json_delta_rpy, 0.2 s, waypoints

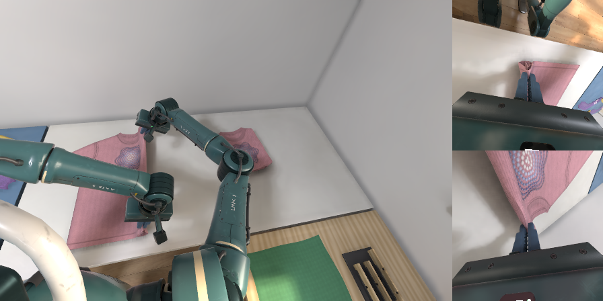R 657 -78 819, 34 49 -80, 2 85 53, 4. L 290 -76 817, 1 37 -93, 2 93 37, 4. Base. Camera 50 -209 1444, 58 -21 -78, -22 -97 10

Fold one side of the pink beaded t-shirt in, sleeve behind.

{"right": {"position": {"x": -0.6, "y": -8.6, "z": -7.5}, "rotation": {"roll": 0.8, "pitch": -0.1, "yaw": 0.0}, "grip": 0.00}, "left": {"position": {"x": -0.2, "y": -9.2, "z": -8.0}, "rotation": {"roll": 0.6, "pitch": 0.4, "yaw": 0.0}, "grip": 0.05}}
